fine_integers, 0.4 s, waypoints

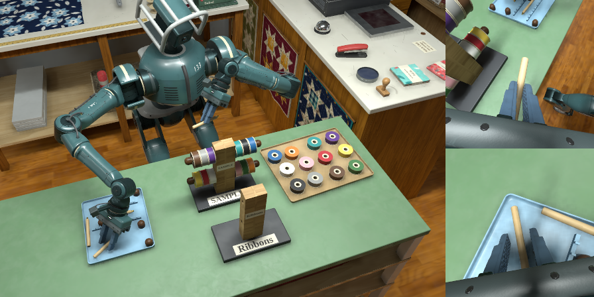R 557 -498 20, 25 -52 -82, -90 -43 0, 32. L 343 -17 191, 25 -60 -76, -97 -17 -19, 11. Base. Camera 1358 -482 1219, -61 32 -73, 47 88 -1
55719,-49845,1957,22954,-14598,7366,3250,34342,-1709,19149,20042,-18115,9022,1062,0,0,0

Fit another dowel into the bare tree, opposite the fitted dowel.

55671,-49767,1963,23011,-14630,7267,50,34368,-1738,19154,20044,-18114,9016,40,2,5,2
